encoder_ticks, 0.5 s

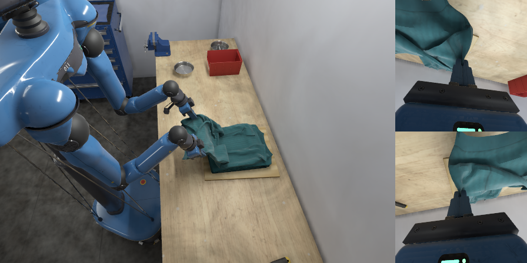R joints -14 2 127 -2 -101 12, 492 -120 1095, 47 8 -88, -4 100 6, 4. L joints -18 2 128 -6 -102 18, 484 110 1096, 47 -4 -88, -4 100 -7, 4. Torso joints 817. Base. Camera 373 -624 1991, 11 57 -81, 99 -14 3
1885,2070,3497,2020,898,2182,4,1846,2066,3504,1979,885,2258,4,817,0,0,2048

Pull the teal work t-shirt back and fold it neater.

1904,2132,3415,2031,917,2168,0,1871,2121,3429,1993,913,2241,3,817,0,0,2048
